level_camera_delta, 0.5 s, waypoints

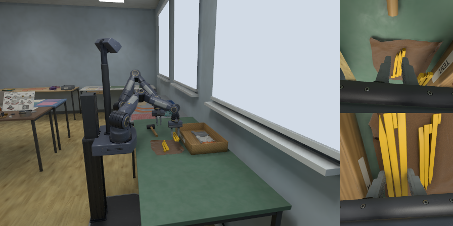R 42 590 1567, 0 100 0, -98 0 -17, 40. L -97 548 1739, 8 92 -38, 98 0 20, 20. Base. Camera 688, 0 25 97, 100 0 0

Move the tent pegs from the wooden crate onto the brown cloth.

R445527487500498500494 L500500500 B500500500
